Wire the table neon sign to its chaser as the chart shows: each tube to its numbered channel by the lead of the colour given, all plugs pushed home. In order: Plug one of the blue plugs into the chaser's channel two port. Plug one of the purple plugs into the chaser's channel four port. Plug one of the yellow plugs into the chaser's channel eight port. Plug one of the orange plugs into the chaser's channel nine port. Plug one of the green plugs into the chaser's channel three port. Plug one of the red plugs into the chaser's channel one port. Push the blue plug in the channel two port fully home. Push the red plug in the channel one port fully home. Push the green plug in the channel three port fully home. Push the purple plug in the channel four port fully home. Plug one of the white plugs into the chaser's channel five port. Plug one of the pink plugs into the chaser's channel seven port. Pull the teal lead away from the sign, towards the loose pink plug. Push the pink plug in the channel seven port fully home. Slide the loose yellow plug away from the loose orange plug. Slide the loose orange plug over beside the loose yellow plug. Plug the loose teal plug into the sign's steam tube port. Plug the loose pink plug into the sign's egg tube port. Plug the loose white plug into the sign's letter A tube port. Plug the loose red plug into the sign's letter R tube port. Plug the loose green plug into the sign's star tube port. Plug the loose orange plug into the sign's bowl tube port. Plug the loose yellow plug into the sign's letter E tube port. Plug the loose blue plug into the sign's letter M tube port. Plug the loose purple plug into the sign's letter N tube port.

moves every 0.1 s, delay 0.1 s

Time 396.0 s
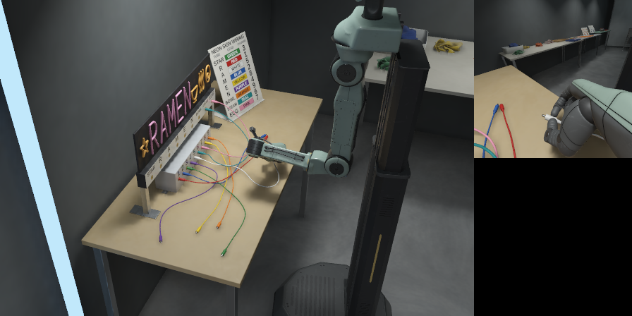C536 R541853737483576563597504522000t523542629i525566631m508554575r486551567e603807665

R477499455504491506500
R478498456501490505500
R478497457497488504500
R478495459494486504500
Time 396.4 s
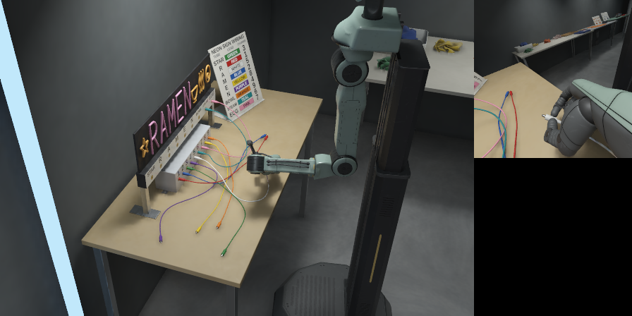C536 R531852717468569565593510535000t523542629i525566631m508554575r486551567e607807667

R478493460492485503500
R478492460490484502500
R478492461490484502500
R478492461490484502500
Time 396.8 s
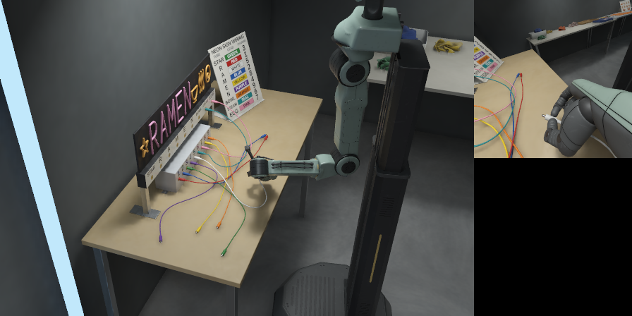C536 R521849698453574549583518553000t523542629i525566631m508554575r486551567e608807668

R477492461490484501500
R475491465491484501500
R472489471493485500500
R468487482496487498500
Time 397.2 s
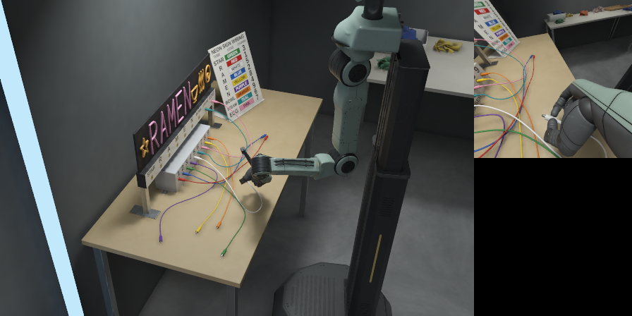C536 R511845681443578526569528567000t523542629i525566631m508554575r486551567e605807668

R463484494499489497500t501507497i501493497
R459482505502490495500t501504498i500495498
R456479512505492494500i500496498m500500501r500500501
R455478516506493494500m500500502r500500502
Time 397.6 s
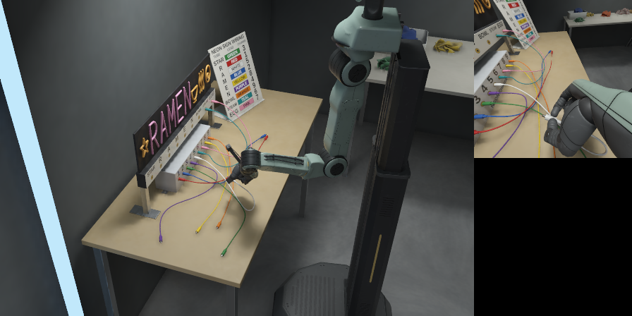C536 R495839677444581515557526578000t523542629i525566632m508554575r486551567e593807664

R455478516506492493500t501505498i501495497r500500501
R455478516507492493500t501506497
R456479516507493494500i501494497m500500499
R456479516507493494500t501507496i501493496r500500499
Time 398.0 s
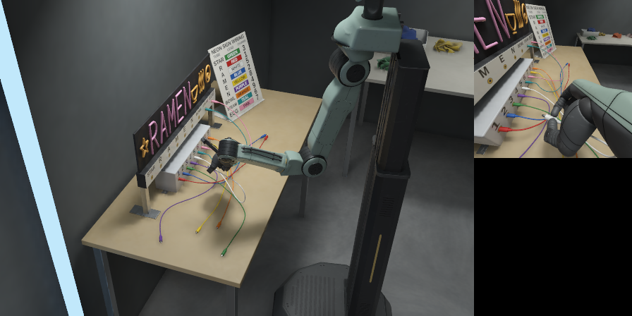C536 R475829684451586516550512586000t523542629i525566631m508554577r486551568e572803661

R456480515507493494500t502508496
R460487514505494495500
R465495512504495497500
R473503510503497498500t501508496
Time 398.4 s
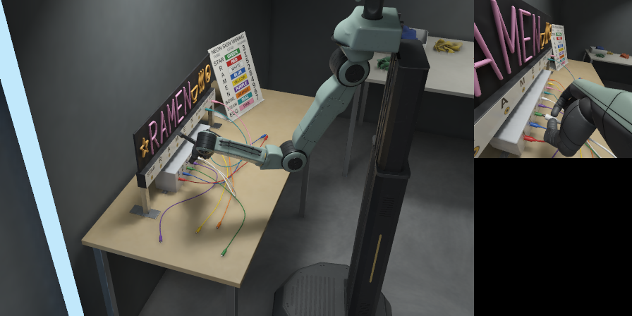C536 R457822691458589519541500591000t523542629i525566631m508554576r486551567e554796661

R481508507
R488509504501499501500
R494507502
Rt501507497
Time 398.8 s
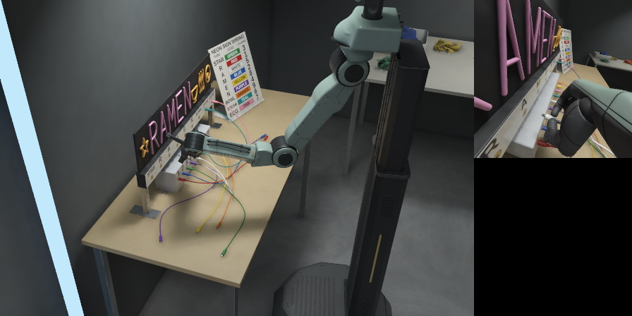C536 R447824694460589520538496592000t523542629i525566631m508554576r486551567e547792661

R500501500t501506497i501494497
Rt501504498i501496498
Rm500500501r500500501
R499500500m500500502r500500502
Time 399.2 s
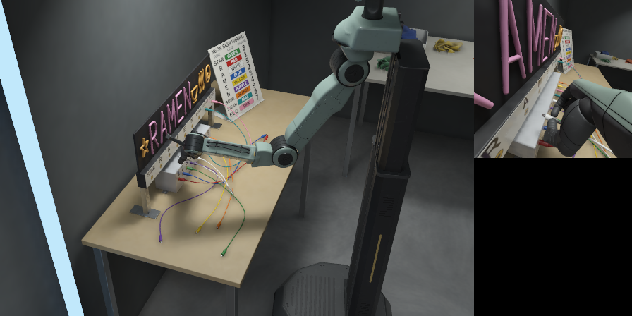C536 R447825694459589521538496592000t523542629i525566631m508554576r486551567e547792661

R497500501500499500500
R494499502499498499500
R490500504499496499500
R487500505499495499500
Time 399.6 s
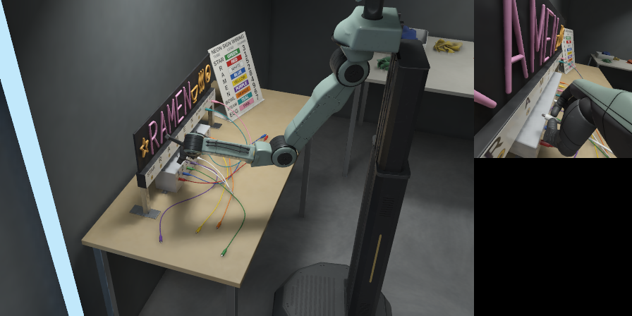C536 R445825695459589519537496593000t524542629i525566631m508554578r486551569e546792661

R487501506499496498500m500499501
R488500505499497499500
R491499503500498499500r500499501
R494499502500499500500
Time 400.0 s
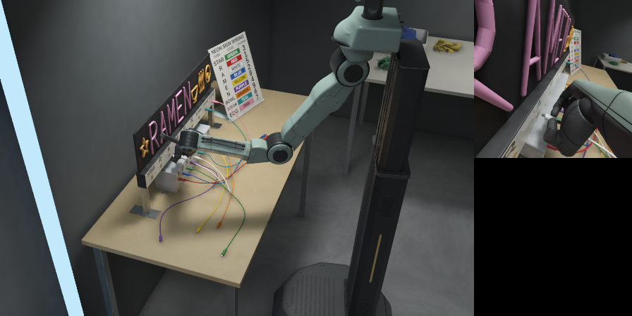C536 R440826697460590516531497595000t524542629i525566631m508553579r486551569e542789663

R496499501
R497500501
hold
Rr500500499
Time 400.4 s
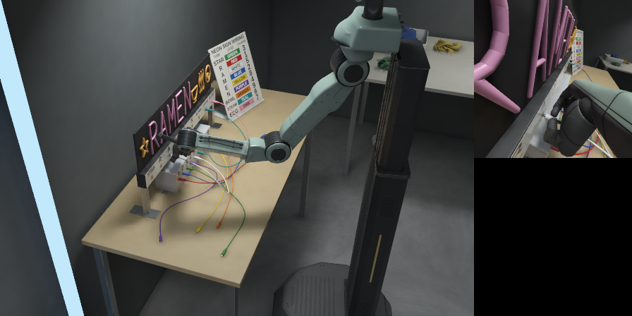C536 R438825697460590515530497595000t523542629i525566631m508553579r486550570e540788663

Rt501505498i501495497m500501499r500501498
Rt501506497m500501498
Rt501509496i501492495
Rt502514493i503487492m500499500r500500501
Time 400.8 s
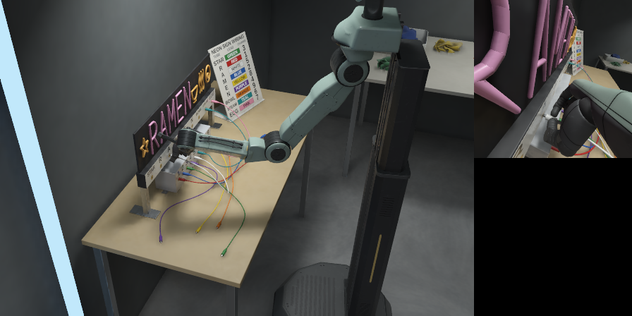C536 R438825697460590515530497595000t523542629i525566631m508554578r486551569e540788663

R499499500t502517491i503484490r500500501
R498498500t502513494i503488493m500500499r500500499
R497498499t502513493
R495498499t502515492i502485490
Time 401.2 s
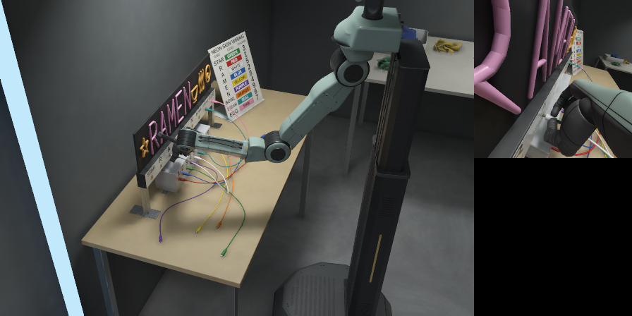C536 R438825697460590516530497595000t523543629i526566632m508553577r486551569e540788663

R493499499t503516491i499482488
R493500500t504518490i500480486
R493501501t505519489
R492499502
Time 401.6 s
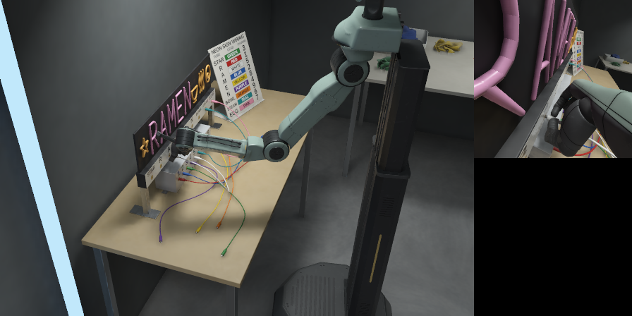C536 R436825697460590516530497595000t522543629i524567632m508554576r486551568e539787663

R492499502
R492499501
hold
R496499500
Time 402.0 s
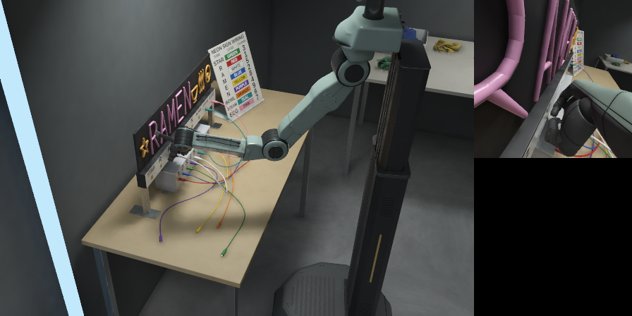C536 R435825698460590515530497595000t522543628i525567632m508554576r486551568e537786663

R499499499
hold
hold
hold
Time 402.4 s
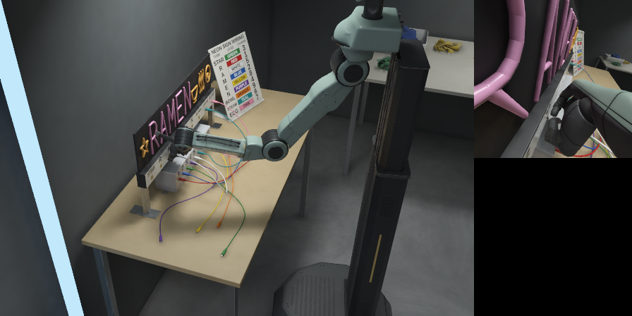C536 R435825698460590515530497595000t522543628i525567632m508554576r486551568e538787663

R498500499
R498500498
R496500498
R495500499
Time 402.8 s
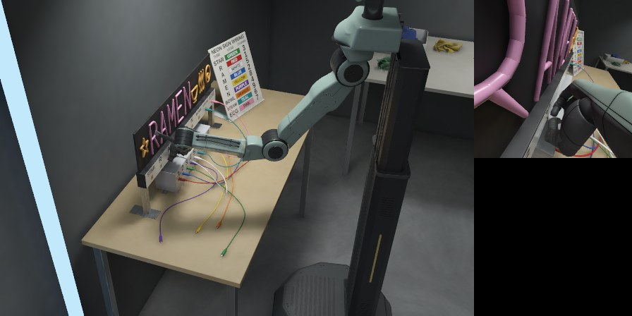C536 R435825698460590516530497595000t522543628i525567632m508554576r486551568e538786663

R493500500
R492500500
R491500500
hold
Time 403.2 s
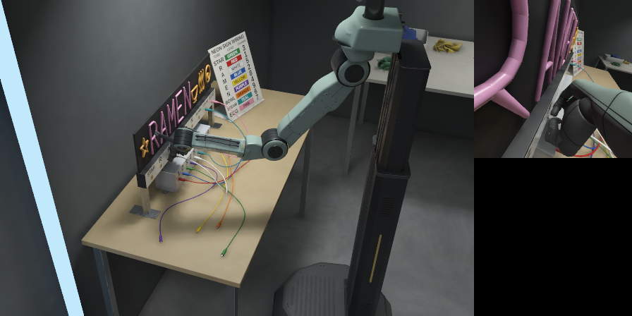C536 R435825698460590516530497595000t522543628i525567632m508554576r486551568e537786663

hold
R495499499
Rt506518490i504480486
hold
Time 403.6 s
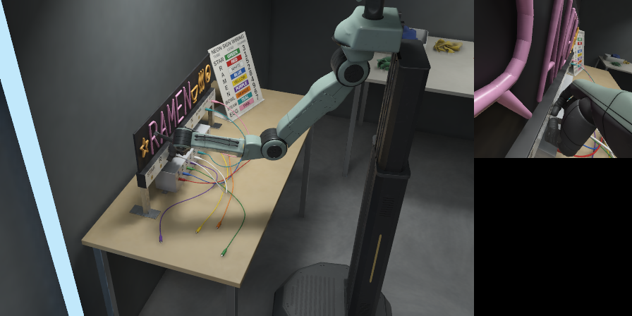C536 R434825698460590516530497595000t522543628i525567632m508554576r486551568e536785663

Rt505514493i503484490
R497500500t501505498i501494497
R499500500t499500500i501500500
R500500500t499499500i501501500
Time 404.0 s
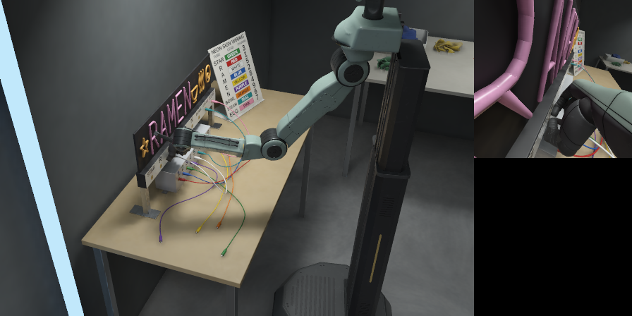C536 R434825698460590515530497595000t523543628i524567632m508554576r486551568e536785663

Ri500501500
R500500500t499498500i500502500
R501500500t499496500i499504500
R504501499501503500500t500495500i500508500m500499504r500499503
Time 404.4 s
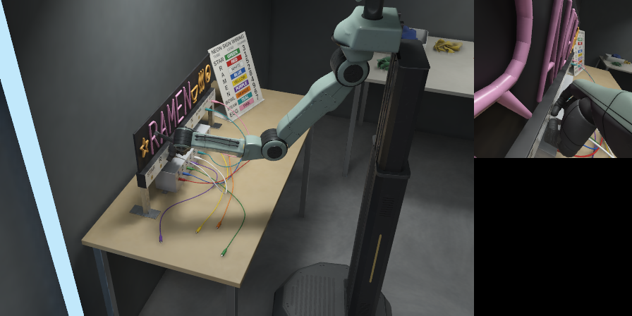C536 R434825698460590515530497595001t522541628i525569632m508554576r486551568e537786663

R507501497501505501500t500497500i499507499m500499508r500498507
R507500497501505502500t501500500i499503499m500498509r500497508
R506500498500505502500i499499499m500500507r500498507
R503500499500503501500m500500505r500500505
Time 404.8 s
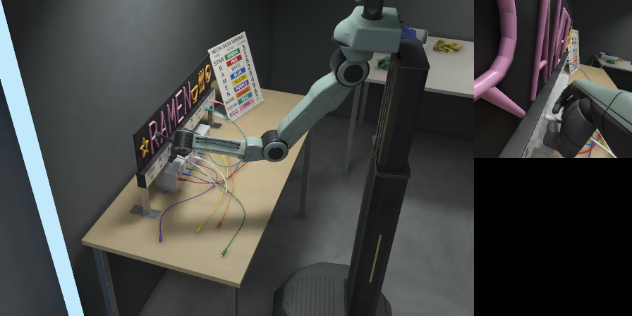C536 R437825697459589519536497593007t522538628i524575631m508552585r486548575e538787662

Rt500501500
Rm500500503r500500502
hold
Ri500498500
Rt500504500i501495500
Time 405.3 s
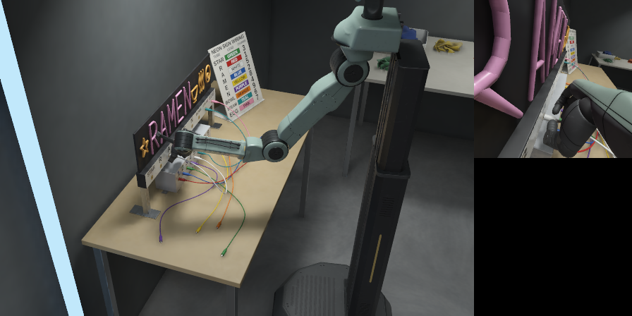C536 R437825697459589520538497593005t523539628i524574631m508552589r486548579e538787662

Ri501495500
Ri501495500
Rt500498500i501495500
Ri500495500
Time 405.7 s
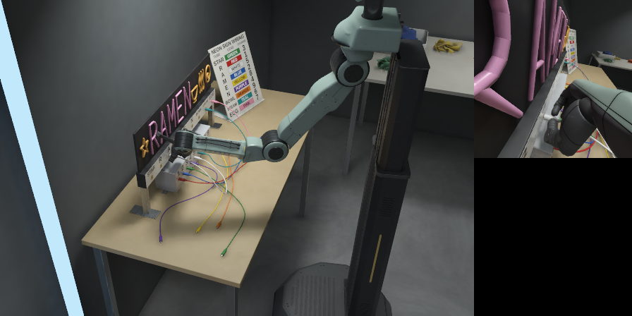C536 R437825697459589520538497593000t523542629i525569631m508552590r486548579e538787662

Rt500499500i500499500
Rt500507498i500496497m500500498r500500499
Rt501510496i502493495m500499496r500500496
Rt501508496
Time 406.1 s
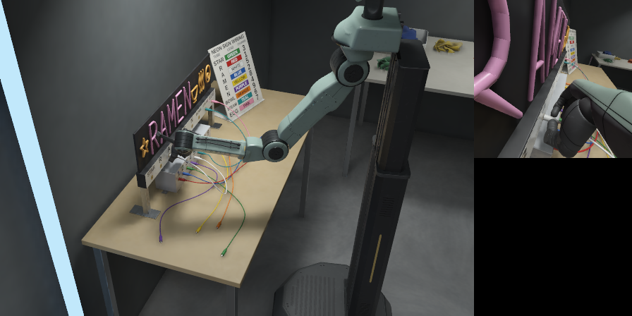C536 R437825697459589520538497593000t522541629i525566631m508552589r486548579e538787662

Rt501510496i502491495m500500496r500500496
Rm500500496r500500497
Rt501511495i501490494m500500496r500500497
Rm500500496r500501497
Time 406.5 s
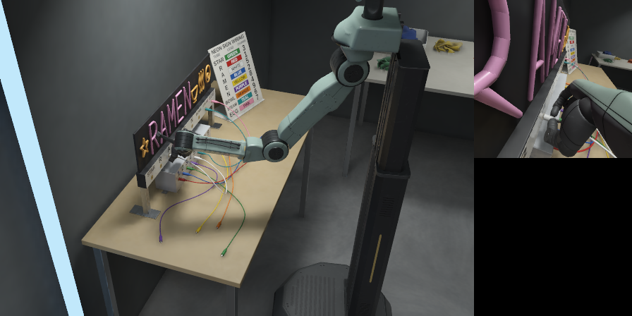C536 R437825697459589520538497593000t523542629i526566631m508552584r486548574e538787662

Ri501489494m500500496r500501497
Rt501512494i502488493m500500496r500501497
R500500500m500501497r500501497
R499500500t502513494m500501498
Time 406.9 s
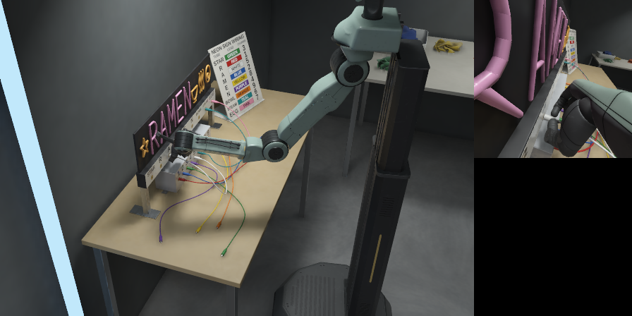C536 R437825697459589520538497593000t522542629i525567631m508552579r486549570e538787662

R498500500m500502498r500501498
R496499501t502514493i503486492r500502499
R495499501t502515492i503485491
R494500502i503485490
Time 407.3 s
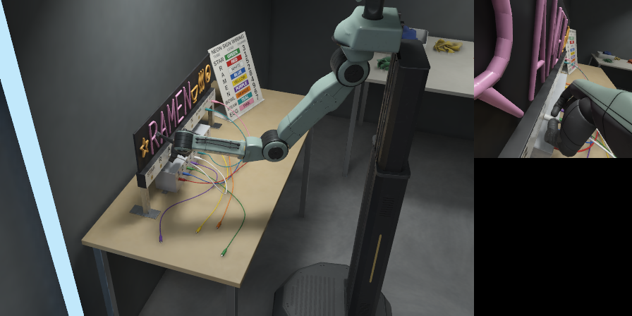C536 R437825697459589520538497593000t522542629i524567631m508554576r486551568e537786662

Rt503516492i503484490m500500501
Ri503483489r500499501
R497499500t504516492
R499499499i502482488
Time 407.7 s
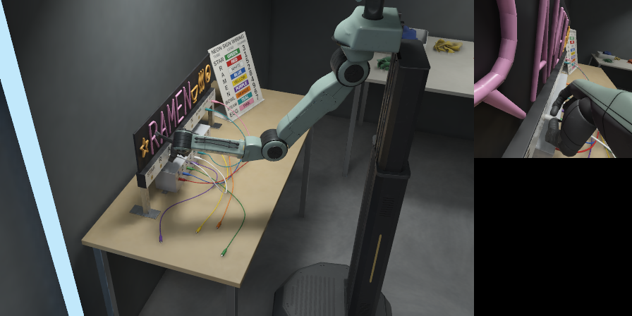C536 R436825697459589520538497592000t521543628i526567632m508554577r486552568e537786662

hold
R500500500t505518491i503481487
hold
hold
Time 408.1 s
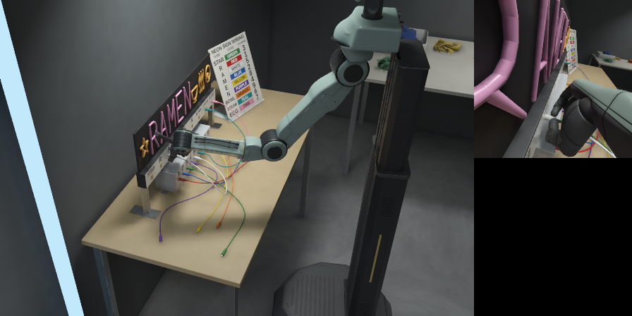C536 R436825697459589520538497593000t521543628i525567632m508554577r486551569e537786662

Rt503510496i502489494
Rt499500500i499500500
Rt500499500
Ri500501500
Rt500498500i500502500
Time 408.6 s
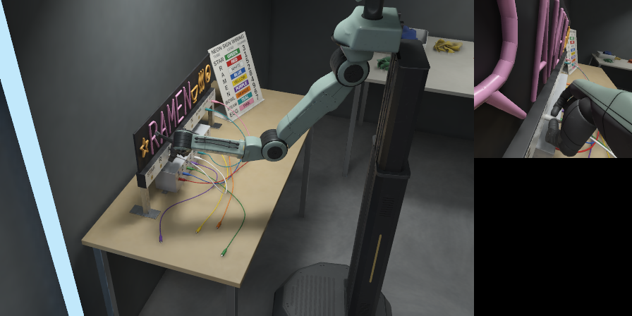C536 R436825697459589520538497593000t521542629i524568632m508554577r486551569e537786662

hold
Rt500494500i499506500m500500501
Rt501492501i499509499m500499506r500498505
Rt502490501i499511498m500498509r500498507
Rt501494501i499507499m500499509r500498508
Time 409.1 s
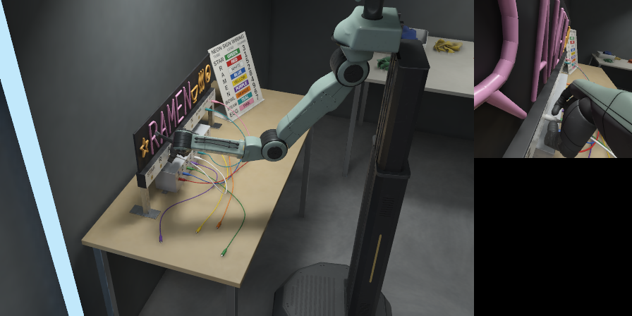C536 R436825697459589520538497593007t521537629i524574632m508553579r486550570e537786662

Rt501498499m500500506r500499506
Rt500501499m500501504r500500504
hold
hold
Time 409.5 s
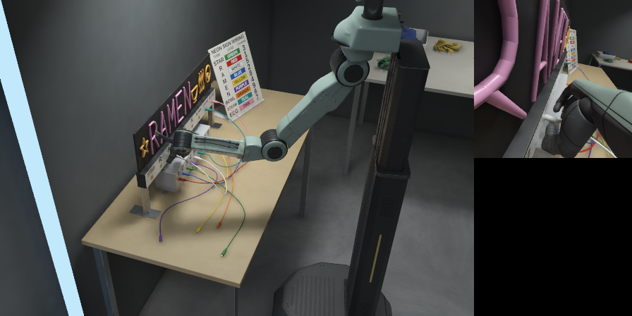C536 R436825697459589520538497593015t522532629i523580631m508553589r486548579e537786662

R500498499
R500495499
R501492499
R504489499
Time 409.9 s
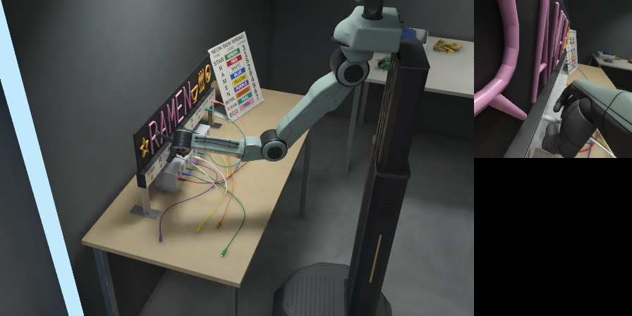C536 R436823697459589520538497593015t522532629i523580631m508553589r486549579e537786662

R509487500
R516487502500501500500
R524489507500503500500
R531493515500505500500
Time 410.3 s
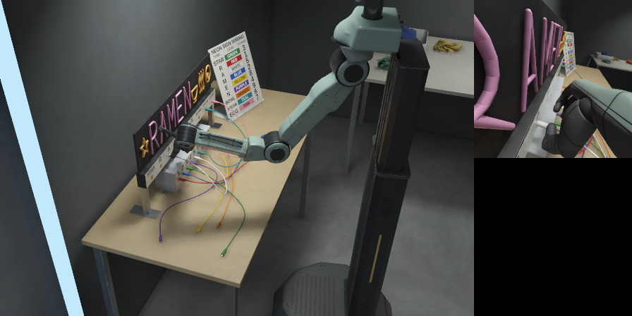C536 R441818698459589520539497592015t522532629i523580631m508553589r486549579e540788662

R534496522500506500500
R535499528501507500500
R536501531501508500500
R536501532500508500500
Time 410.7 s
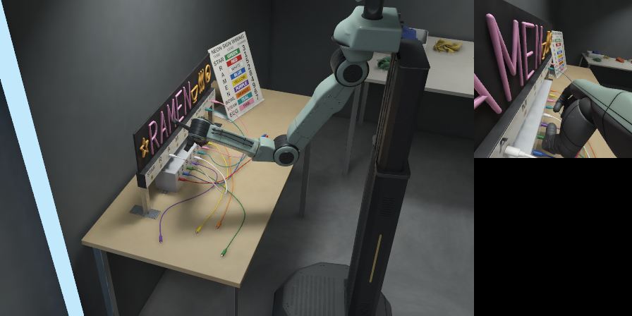C536 R457816708461589524547497588015t522532629i523580631m508553589r486549579e549794665

R536501531500508499500
R536501531501508499500
R536501531501509500500
R536501531501509500500
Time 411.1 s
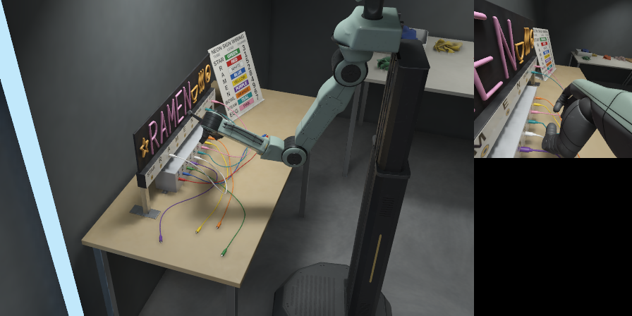C536 R473817722464589529557497582015t522532629i523580631m508553589r486549579e558799670

R536501531501508500500
R536502531501508500500
R536505531501508500500
R536508531500508499500
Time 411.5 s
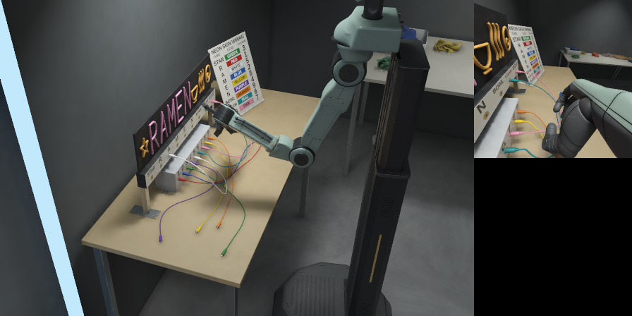C536 R489818736467588533567497574015t522532629i523580631m508553589r486549579e567802673

R536511531500509499500
R535513531501509500500
R535514530501508500500
R535514530501508500500
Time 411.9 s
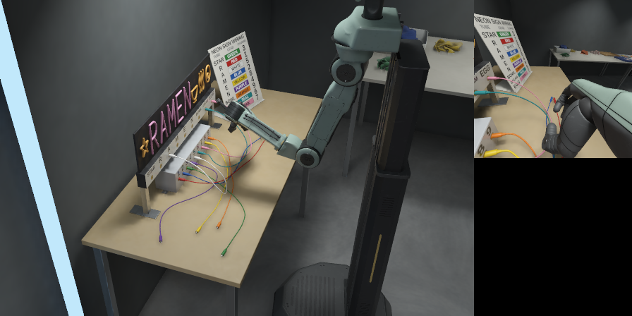C536 R505823751471588537576497565015t522532629i523580631m508553589r486549579e575804676

R536515531501508500500
R536515531501509500500
R535516530501509500500
R534517530501508500500
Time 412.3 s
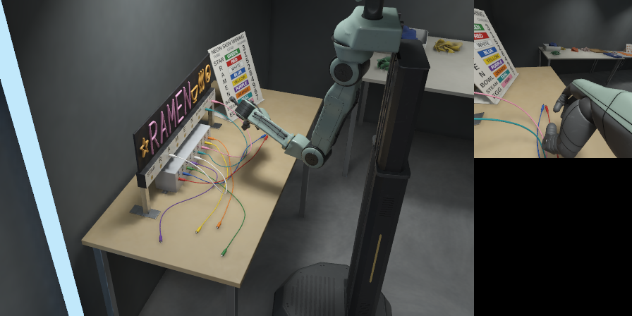C536 R521829765476588541583497555015t522532629i523580631m508553589r486549579e581805677

R533521528501508499500
R530526525501509499500
R524532522501508500500
R518536520501507500500
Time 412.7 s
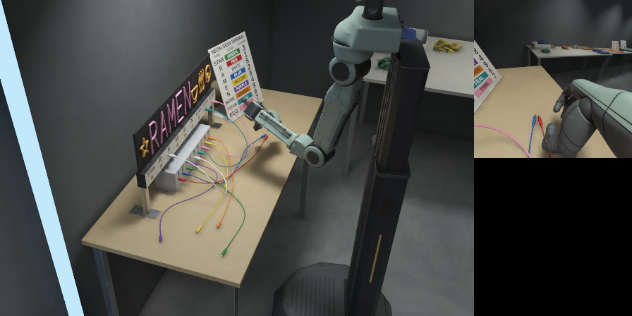C536 R535840777481588544590497544015t522532629i523580631m508553589r486549579e585805679

R513536516501506500500
R507531513501504500500
R502523510
R499514506500501500500
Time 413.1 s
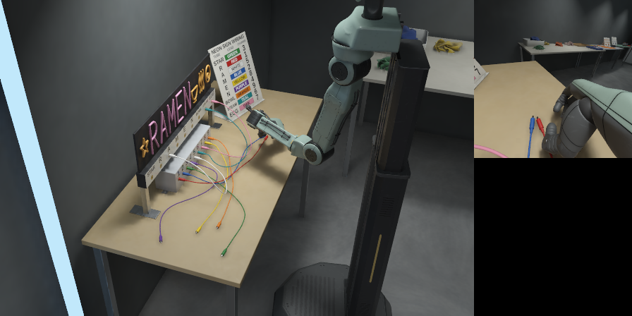C536 R541854784484587546593497538015t522532629i523580631m508553589r486549579e584805682

R499507502
hold
R500500500
hold
hold
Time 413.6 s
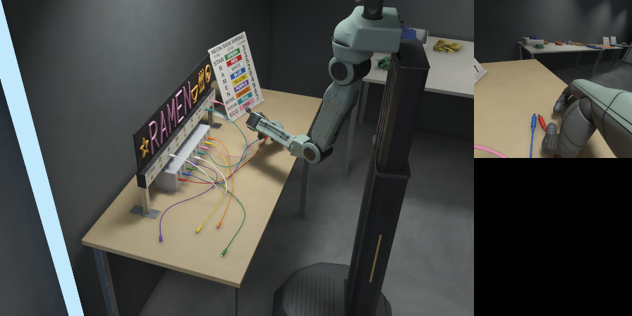C536 R540857785485587546593497537015t522532629i523580631m508553589r486549579e583805683

R498502502500501500500
R497504505
R496507508500503499500
R495509510500504500500
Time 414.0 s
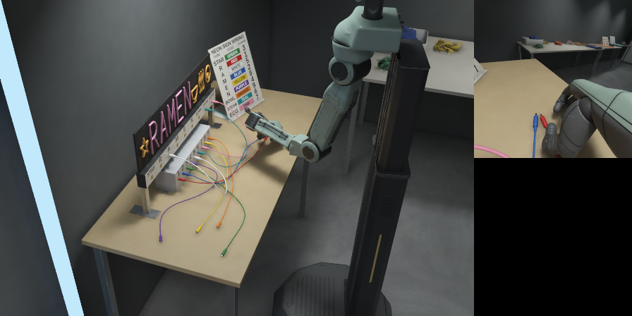C536 R540858787486587546593497536015t522532629i523580631m508553589r486549579e582804684

R495510510501504500500
R497511508500503500500
R498509504
R499508501
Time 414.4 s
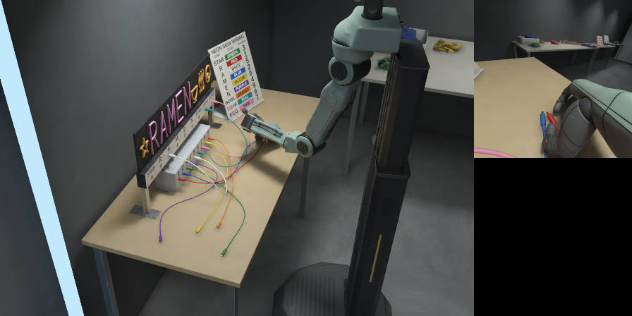C536 R538863791488587547595496531015t522532629i523580631m508553589r486549579e576802690

R500506500
R500504500
hold
hold
